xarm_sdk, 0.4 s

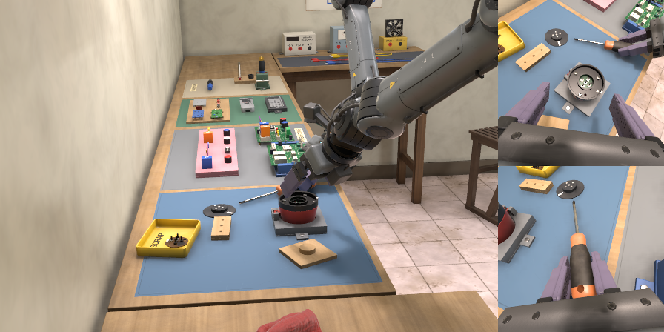R 318 -163 21, 70 32 -64, 42 -91 0, 34. L 331 80 115, 31 -63 -71, -89 -45 0, 94. Base. Camera 506 1176 544, -5 -94 -33, -100 7 -4
right.set_servo_cartesian([318.5, -162.8, 20.6, -180.0, -49.8, 24.5])
right.set_gripper_position(304)
left.set_servo_cartesian([330.9, 80.0, 114.8, 179.9, -44.7, -63.2])
left.set_gripper_position(850)
base.move(0.0, 0.0, 0.0)

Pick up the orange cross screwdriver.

right.set_servo_cartesian([319.1, -160.8, 62.5, -178.3, -49.4, 23.3])
right.set_gripper_position(214)
left.set_servo_cartesian([327.3, 97.4, 150.8, 183.1, -47.4, -68.1])
